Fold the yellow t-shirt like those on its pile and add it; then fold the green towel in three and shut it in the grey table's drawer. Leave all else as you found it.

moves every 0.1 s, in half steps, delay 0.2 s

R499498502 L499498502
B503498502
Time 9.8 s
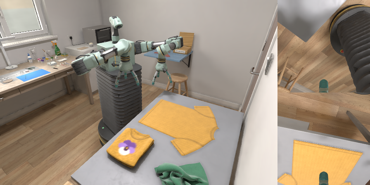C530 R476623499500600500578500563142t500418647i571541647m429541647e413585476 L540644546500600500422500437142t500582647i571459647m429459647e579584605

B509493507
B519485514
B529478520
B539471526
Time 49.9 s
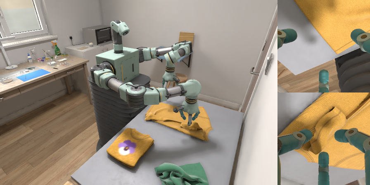C530 R570657436510598514521484596034t500474646i521512645m479512645e494601415 L548644501500600500443500418088t500552646i545474647m455474646e585584560

hold
hold
hold
R497514501
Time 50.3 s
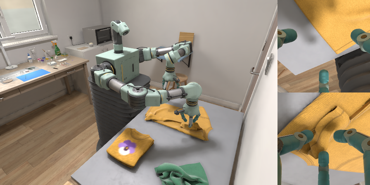C530 R571660437510598514521484596037t500473646i523513646m477513647e495603416 L549644501500600500443500418088t500552646i545474647m455474646e585584560

R497528501
R497538501
R497536501
R497530501
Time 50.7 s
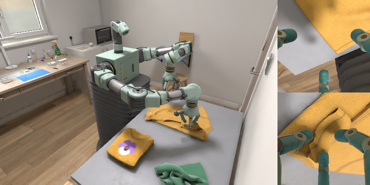C530 R571663437510598514521484596038t500473646i523513647m476513647e495605416 L548644501500600500443500418088t500552646i545474647m455474646e585584560

R497524501
R497516501
R497510501
hold
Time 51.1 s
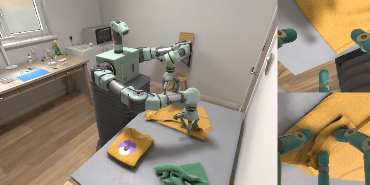C530 R571669437510598514521484596038t500473646i523513647m476513647e495608417 L548644501500600500443500418088t500552646i545474647m455474646e585584560

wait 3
Rt500503500i498499500m503499500
R499498502t500506498i492495497m508496497
Rt500512496i485491493m515491493
Rt500513494i482490491m518490491
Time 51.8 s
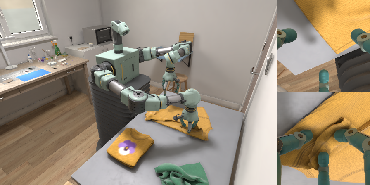C530 R571670437510598514521484596037t500473647i523513647m477513647e495609417 L548644501500600500443500418088t500552646i545474647m455474646e585584560

Rt500508498i490494496m510494496
Rt500507497i491495496m509495496
R498498504t500504500i496498499m504497499
Rt500508497i491495495m510495495
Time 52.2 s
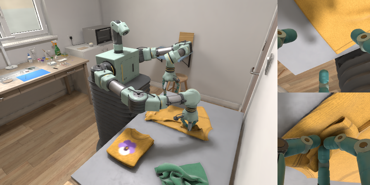C530 R571670437510598514521484596003t500487642i507504640m493504640e495609417 L548644501500600500443500418088t500552646i545474647m455474646e585584560

Ri491496496
Rt500512494i484492490m516492490
R497498503t500512494m516492489
Rt500514493i481491487m518491487
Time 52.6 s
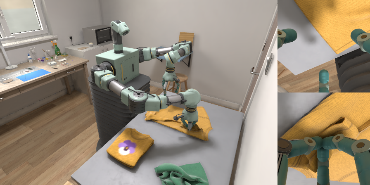C530 R571670437510598514521484596000t500491641i506502640m494502640e495609417 L548644501500600500443500418088t500552646i545474647m455474646e585584560

Rt500515492i480490486m519490486
Rt500515491i480490485m520490485
hold
R499496502t500516490i479489484m521489484
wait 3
R497498501
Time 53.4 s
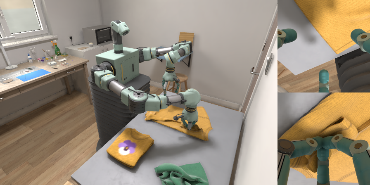C530 R571670437510598514521484596000t500492642i505502641m495502641e495609417 L548644501500600500443500418088t500552646i545474647m455474646e585584560

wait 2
R498492504
R501484507
R502478510
R502476510
R502478510
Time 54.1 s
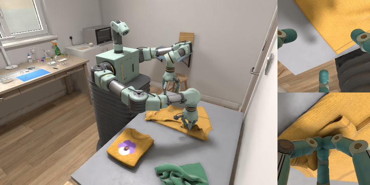C530 R571669438510598514521484596000t500492643i505502642m495502642e495609417 L548644501500600500443500418088t500552646i545474647m455474646e585584560

R502478510t500497504i503503505m497503505
R501484507
Rt500499503i501502504m499502504
Rt500503501i497499501m502499501
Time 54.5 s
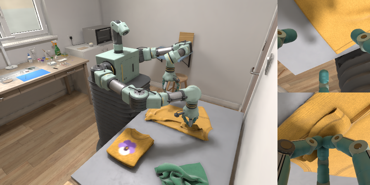C530 R572666440510598514521484596000t500490645i507503644m493503644e496607418 L548644501500600500443500418088t500552646i545474647m455474646e585584560

Rt500505500i496498500m504498500
Rt500505500i496498500m504498500
R497496501500502500500t500503498i495498497m505498497
R495494496498514499500t500502498i497498497m503498497
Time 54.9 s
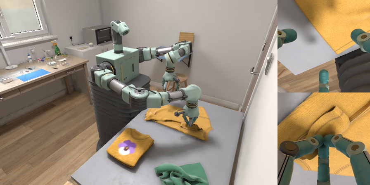C530 R572665440510598514521484596000t500492647i507504648m493504647e497606418 L548644501500600500443500418088t500552646i545474647m455474646e585584560

R494492489496528498500t500500498i500500498m500500498
R492490484493540497500t500497500i503502500m497502500
R492490484493544497500t500496500i503502500m497502500
R492490484493544497500t500496500i504502500m496502500
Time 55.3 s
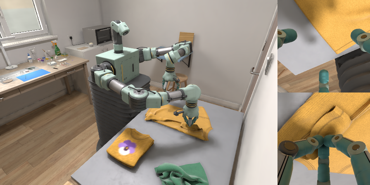C530 R572665438512599512530485594001t500491646i507504647m493504646e496606417 L549644501500600500443500418088t500552646i545474647m455474646e585584560

R492492484493544497500t500497500i504502500m497502500
R492494488494544498500t500497500i504502500m497502500
R494494489494544498500t500496500i504502500m496502500e498508499
R494496489494544498500i503502500e502508501
